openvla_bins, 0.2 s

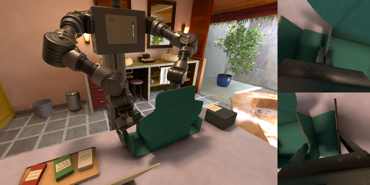R -17 213 590, 28 92 28, -86 37 -36, 110. L 229 188 670, 21 98 -1, -89 19 -42, 3. Base. Camera 455, -1 -92 -39

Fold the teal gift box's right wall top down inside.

134 119 129 132 130 119 254 128 128 128 128 128 128 9 128 128 128
